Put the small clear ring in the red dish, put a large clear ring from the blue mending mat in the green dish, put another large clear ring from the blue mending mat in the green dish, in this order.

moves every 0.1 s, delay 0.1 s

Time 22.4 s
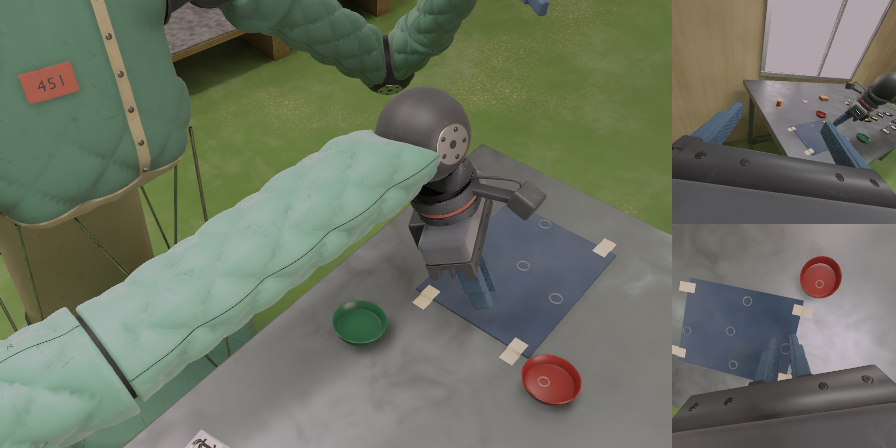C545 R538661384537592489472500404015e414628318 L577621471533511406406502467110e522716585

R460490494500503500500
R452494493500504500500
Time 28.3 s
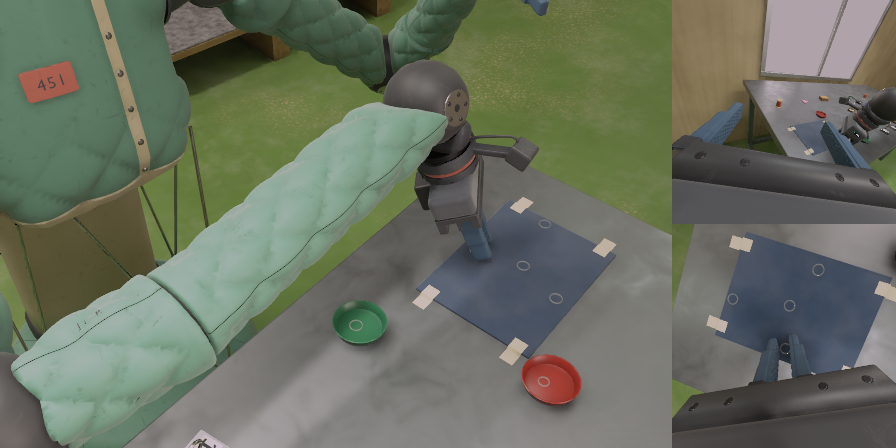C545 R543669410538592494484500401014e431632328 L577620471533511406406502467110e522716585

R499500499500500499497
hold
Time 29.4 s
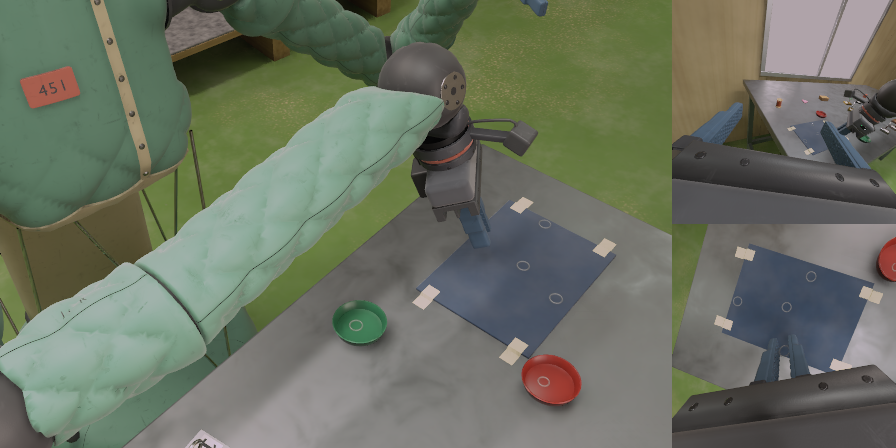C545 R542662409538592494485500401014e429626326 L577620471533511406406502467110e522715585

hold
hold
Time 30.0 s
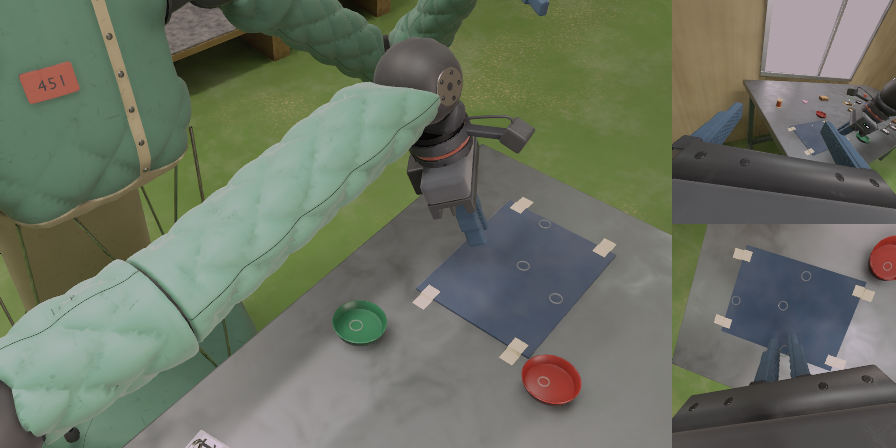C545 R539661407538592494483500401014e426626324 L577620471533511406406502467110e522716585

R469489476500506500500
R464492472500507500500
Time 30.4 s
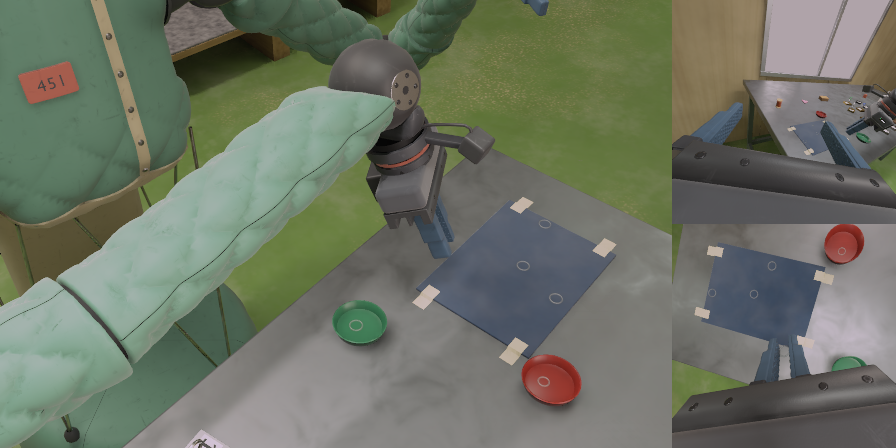C545 R525657396538592490474500403014e410625316 L577620471533511406406502467110e522716585

R464502472499507500500
R467506475499506500500
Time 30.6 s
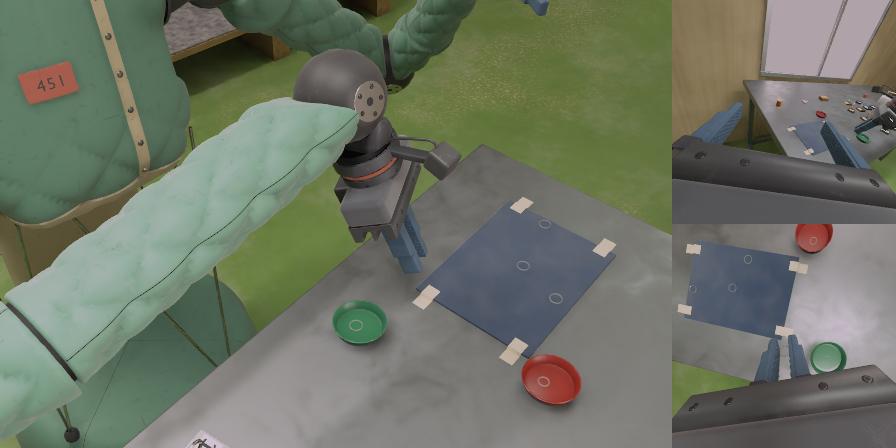C545 R519657391538592489470501405014e406625314 L577620471533511406406502467110e522716585

R472510479500504500500
R479512485500503501500
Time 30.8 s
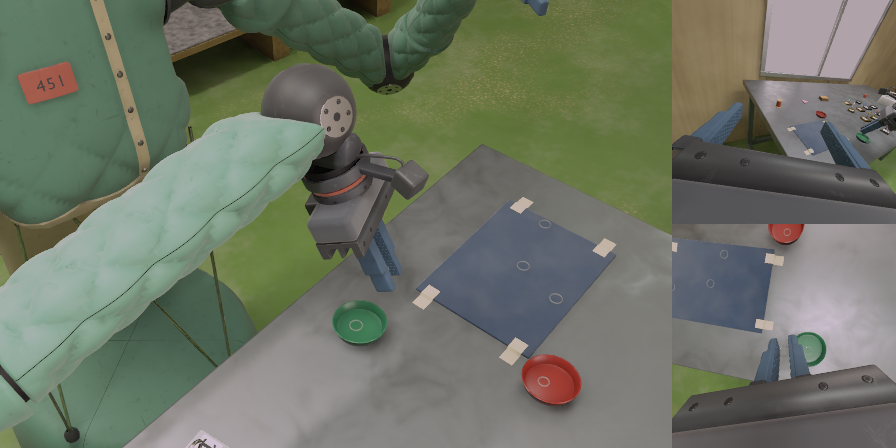C545 R512658386537592486466500406014e398626311 L577620471533511406406502467110e522716585

R485510490
R491507494
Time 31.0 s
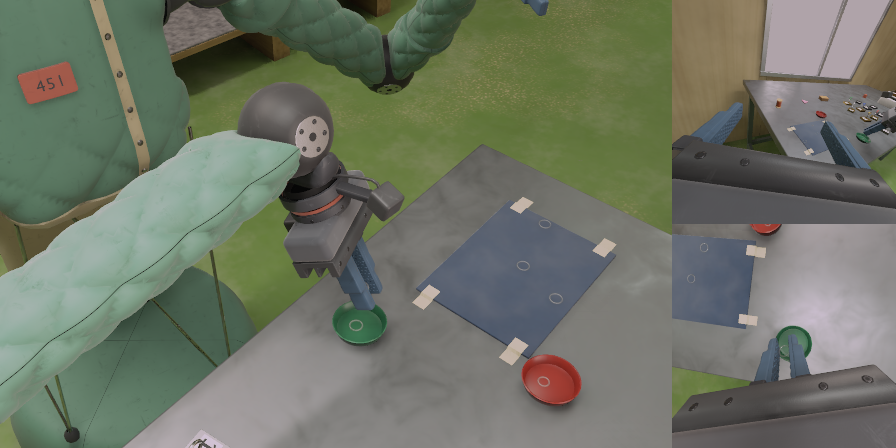C545 R506662382536592486463500407014e391629309 L577620471533511406406502467110e522716585

R496504497
R498502499
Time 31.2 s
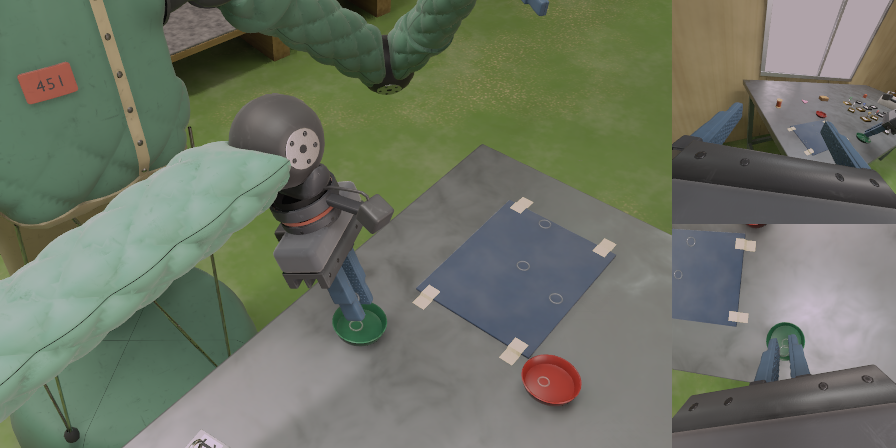C545 R505663381536592485463500407014e390630309 L577621471533511406406502467110e522716585

hold
hold
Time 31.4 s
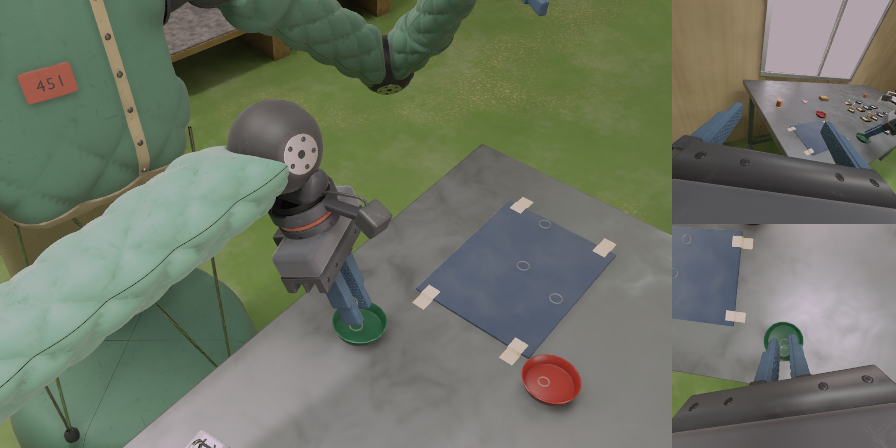C545 R505664380536592485463500407014e390630309 L577621471533511406406502467110e522716585

R499499500
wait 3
R499504501
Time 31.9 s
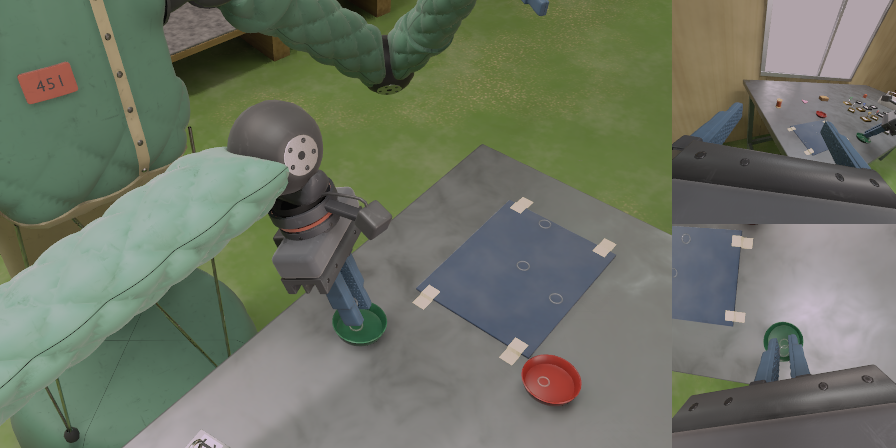C545 R505664380536592485463500407014e390630309 L577621471533511406406502467110e522716585

R500509502
R500510501
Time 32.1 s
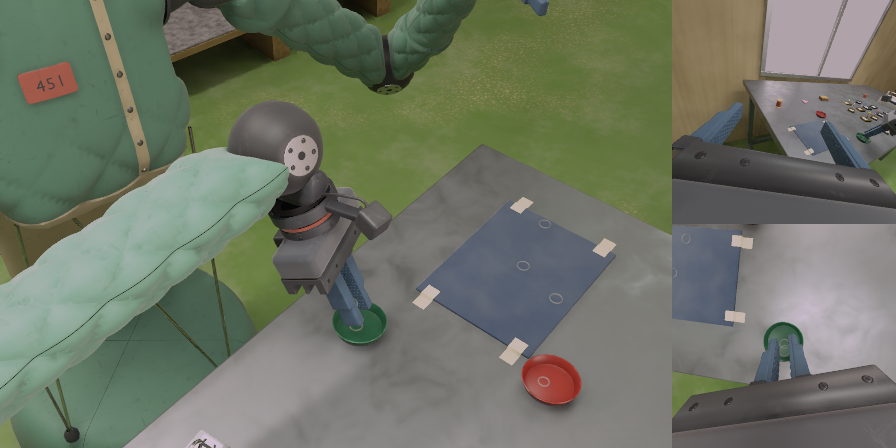C545 R505665381536592485463500407014e390631309 L577621471533511406406502467110e522716585

R499507500500500499510
R498503500500500499504
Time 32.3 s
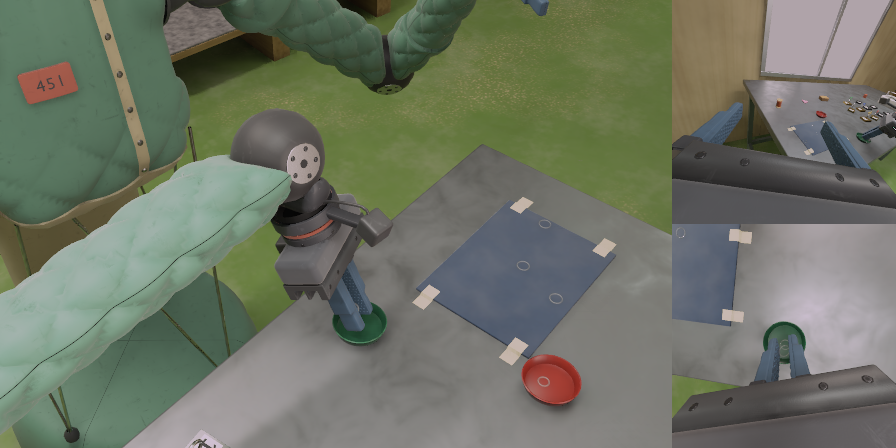C545 R505668381536592485463500407014e390632309 L577621471533511406406502467110e522716585

hold
hold
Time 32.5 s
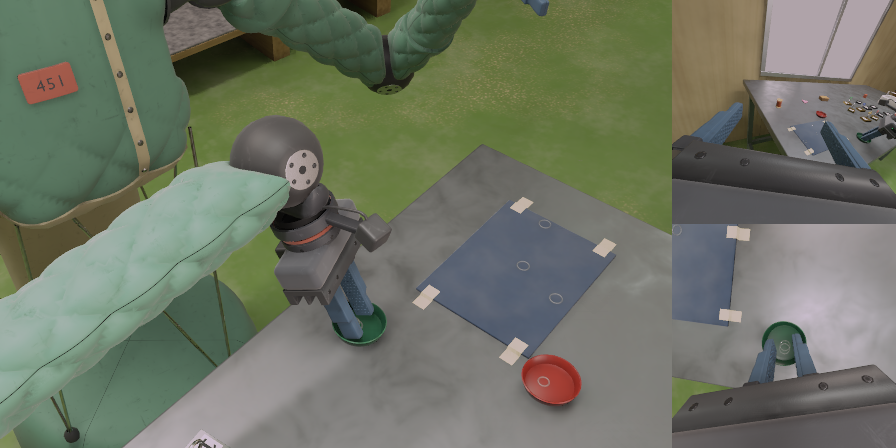C545 R505668381537592485463500407018e389633309 L577621471533511406406502467110e522716585

hold
hold
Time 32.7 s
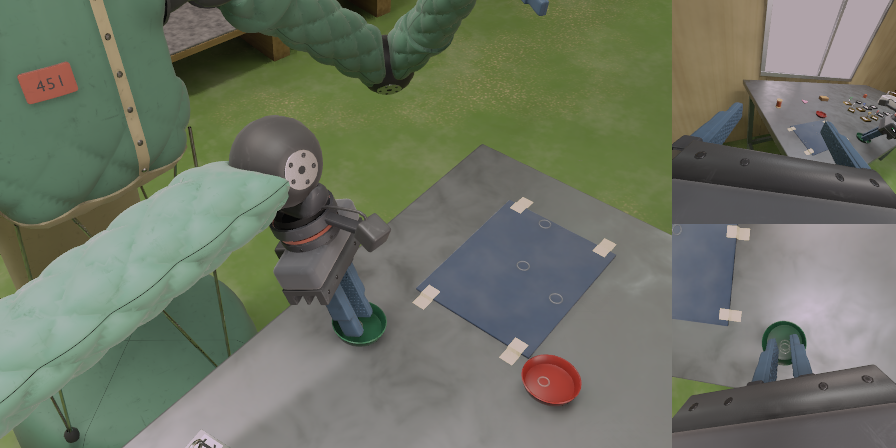C545 R505668381537592485463500407018e389633309 L577621471533511406406502467110e522716585

hold
R499492500
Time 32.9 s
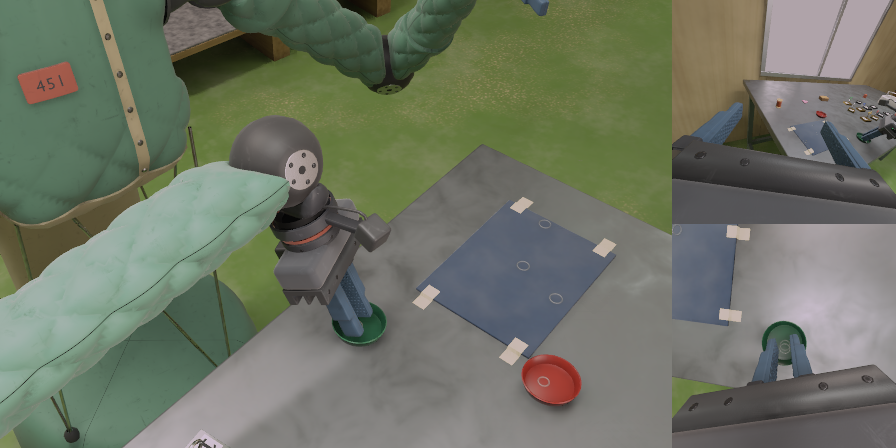C545 R505668381537592485463500407018e389633309 L577621471533511406406502467110e522716585

R499483500500500500540
R497472501500500500540
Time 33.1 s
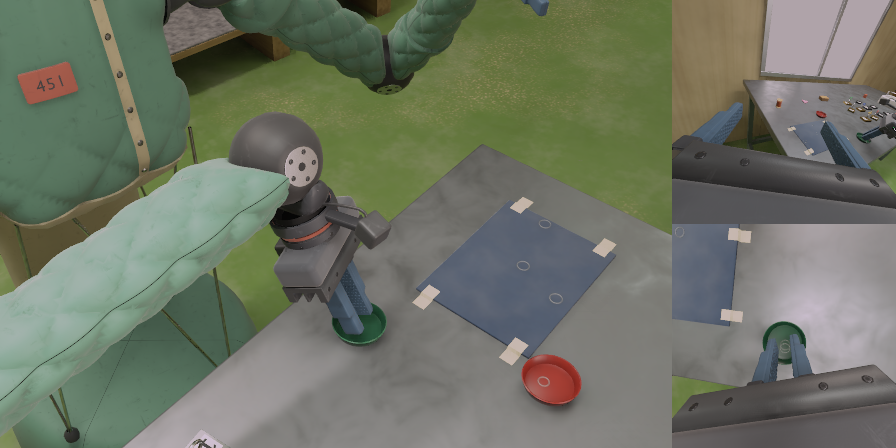C545 R505666381537592486463500407018e389632309 L577621471533511406406502467110e522716585

R494464503500500500540
R487459505500500500540e499477499 Le501499500
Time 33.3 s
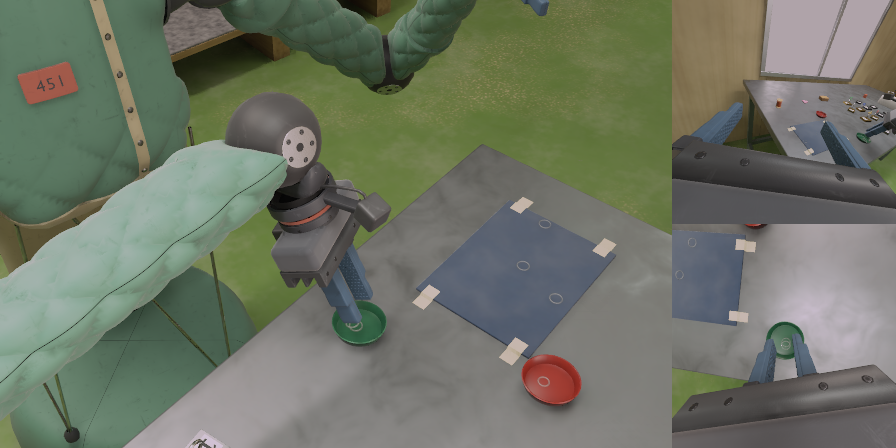C545 R504658381536592485463500407046e390627309 L577621471533511406406502467110e522716585

R481457507500500500524e496476499
R480463507e493480498
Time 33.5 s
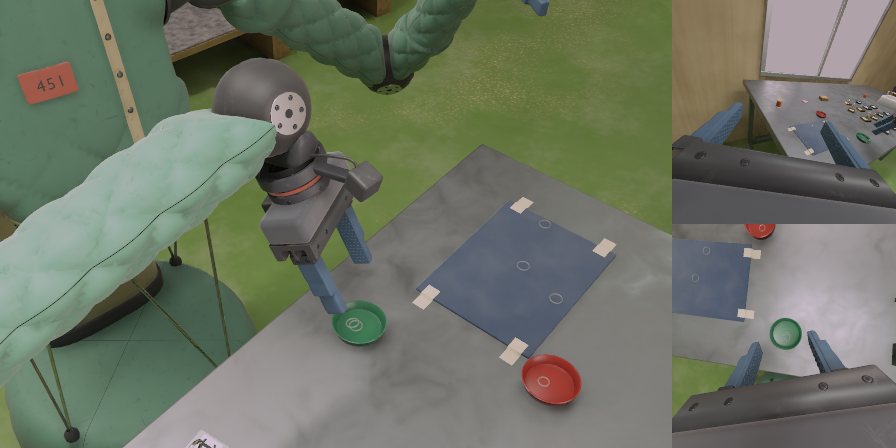C545 R501649383537592485463500407070e389621308 L577621471533511406406502467110e522716585

R482472506
R487481504
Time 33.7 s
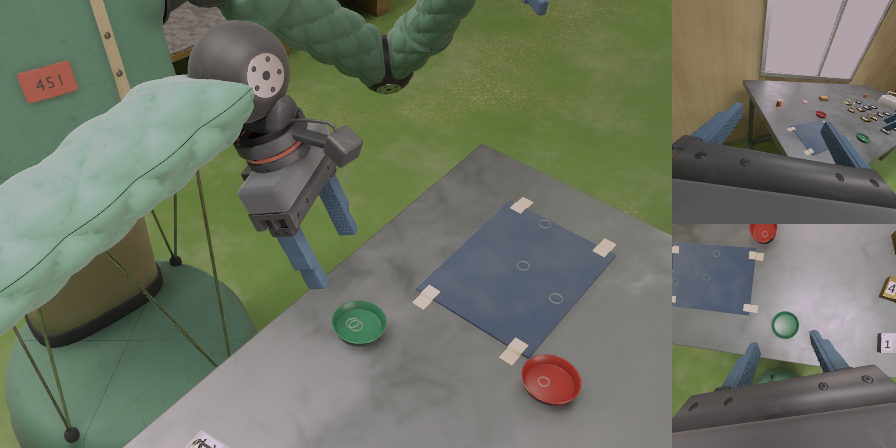C545 R497643384537592485463500407070e387618308 L577621471533511406406502467110e522716585

R492487503
R495493502
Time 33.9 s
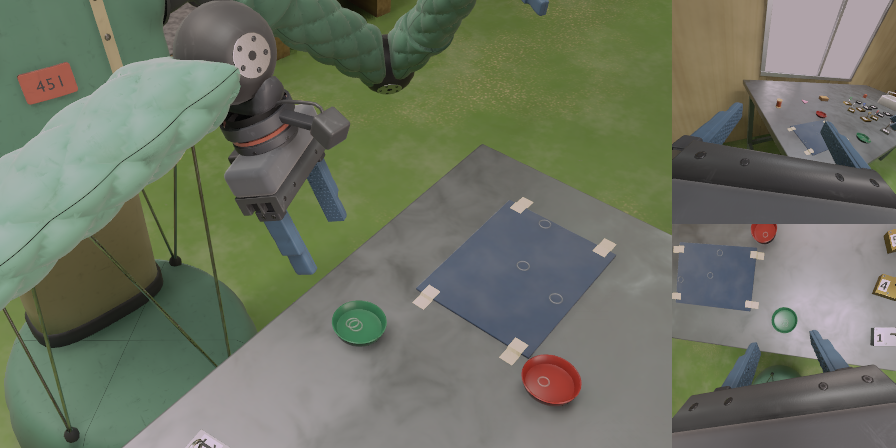C545 R495640385537592485463500407070e386616308 L577620471533511406406502467110e522716585

hold
hold
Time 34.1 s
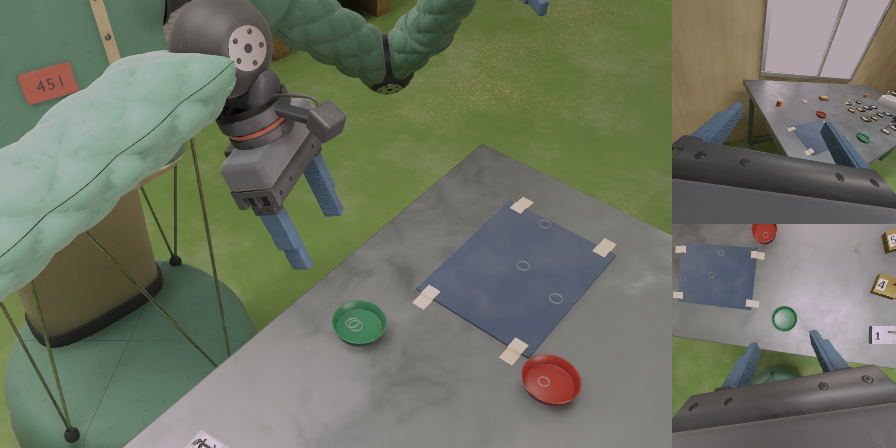C545 R495640385536592485463500407070e386616308 L577621471533511406406502467110e522716585

hold
hold
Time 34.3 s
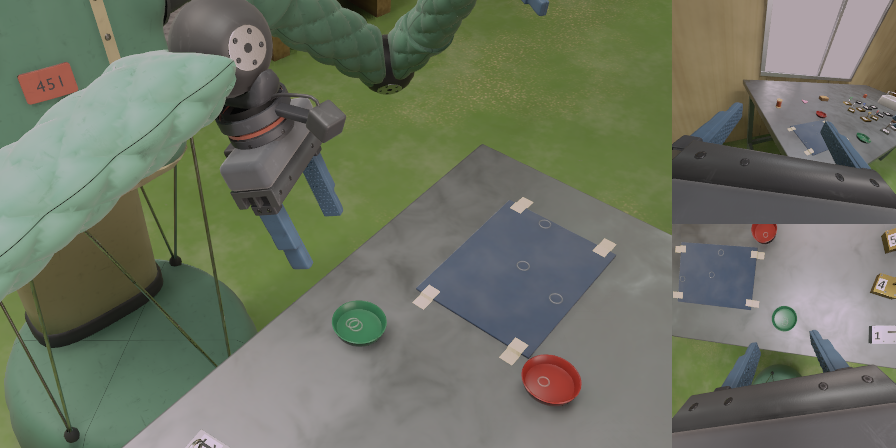C545 R495640385536592485463500407070e386616308 L577621471533511406406502467110e522716585

hold
hold
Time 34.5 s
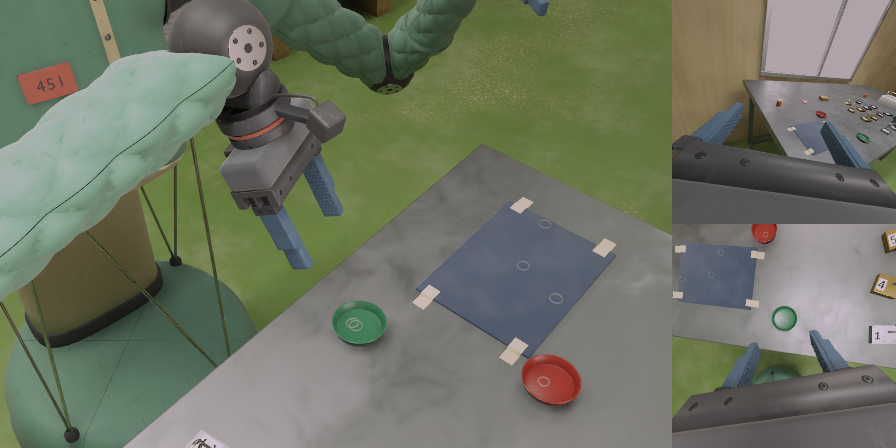C545 R495640385536592485463500407070e386616308 L577621471533511406406502467110e522716585

hold
hold
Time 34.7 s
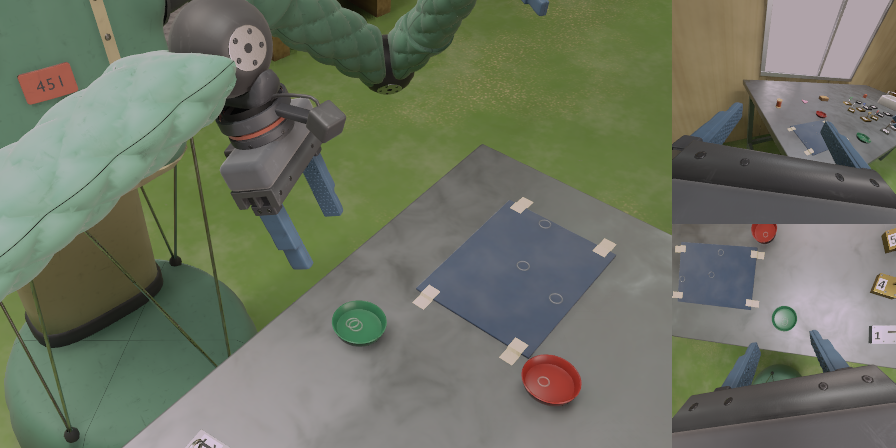C545 R495640385536592485463500407070e386616308 L577621471533511406406502467110e522716585

hold
hold
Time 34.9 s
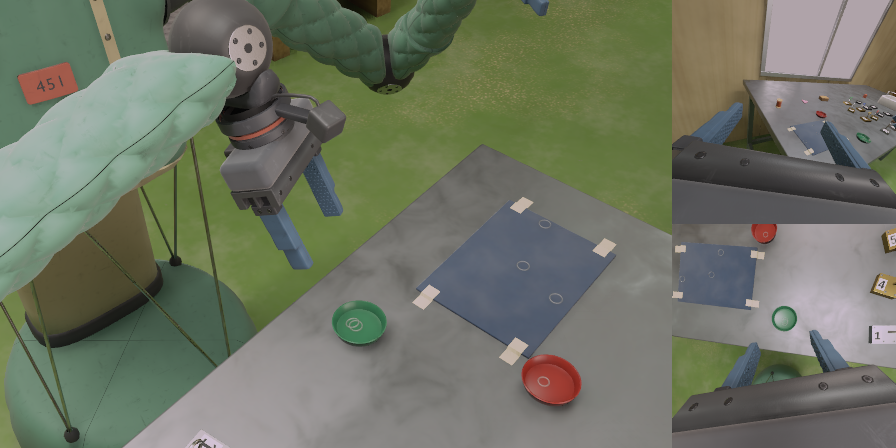C545 R495640385536592485463500407070e386616308 L577621471533511406406502467110e522716585

done
